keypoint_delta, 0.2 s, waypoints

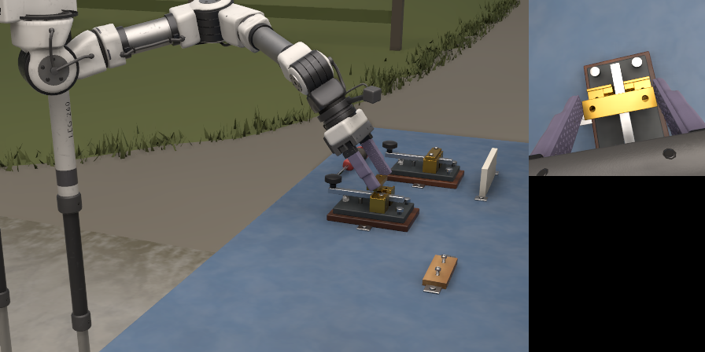R 207 444 1366, 55 81 -22, -38 0 -92, 73. Base. Camera 1375, 0 31 95, 100 0 0

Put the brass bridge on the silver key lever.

R510508494496500492505500510
